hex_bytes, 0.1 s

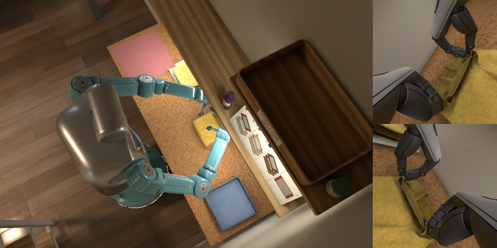R 217 1654 486, -6 100 -7, 61 9 79, 0, tips 16 42 122, 20 58 125, 4 57 125. L 155 1653 605, -8 100 -1, -99 -8 -7, 0, tips 15 -43 122, 19 -58 125, 4 -55 124. Base. Camera 1698, -1 95 30, 100 1 0

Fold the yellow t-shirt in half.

7FD814800800800800FFF7F57C081A80683380D7F581A8008047EB80381A7FC7FDFFF7E68A784D80D78D8338007CD81A800800800
